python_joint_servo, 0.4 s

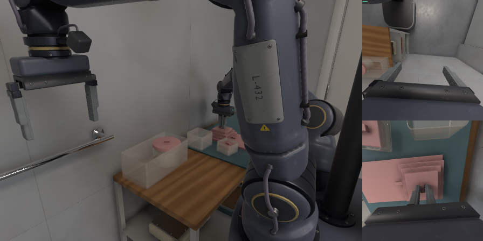R joints 12 58 -42 59 20 60 48, 544 -500 76, 0 0 -100, 100 0 0, 14. L joints 11 7 -2 80 -19 89 -14, 406 398 387, 0 0 -100, 0 100 0, 110. Torso joints 575. Base. Camera -13 568 534, 59 -73 -34, -78 -63 0
right.servo_j([0.206, 1.011, -0.727, 1.024, 0.354, 1.053, 0.844])
right.gripper.move(0.014)
left.servo_j([0.197, 0.121, -0.037, 1.392, -0.335, 1.546, -0.240])
left.gripper.move(0.110)
torso.move(0.575)
base.move(0.000, 0.000, 0.000)

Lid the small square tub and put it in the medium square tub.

right.servo_j([0.186, 0.977, -0.734, 1.059, 0.349, 1.050, 0.849])
right.gripper.move(0.000)
left.servo_j([0.198, 0.120, -0.038, 1.393, -0.335, 1.545, -0.241])
